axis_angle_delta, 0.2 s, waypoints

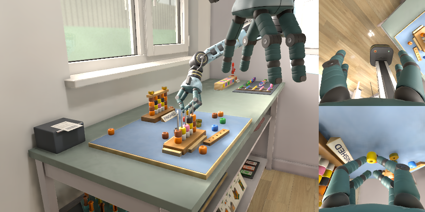R 366 -385 64, 40 39 -83, -70 71 0, 18, tips 19 -17 131, 19 17 131, -19 10 128, -19 -9 128. L 446 184 289, 0 0 -100, 0 -100 0, 112, tips 19 66 131, 19 -66 131, -19 -66 131, -19 66 131. Base. Camera 684 526 337, -21 -94 -26, -97 23 -4

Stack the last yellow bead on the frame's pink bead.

right position: 1.5 4.0 3.6; rotation: 0.73 -0.30 0.61 0.1; gripper: 0.3; thumb: 0.0 0.5 -0.1; index: 0.0 -0.8 -0.3; middle: 0.0 -0.1 0.0; ring: 0.0 0.1 0.0
left position: 0.0 0.0 0.0; rotation: -0.69 -0.73 -0.02 0.1
base: 0.0 0.0 0.0
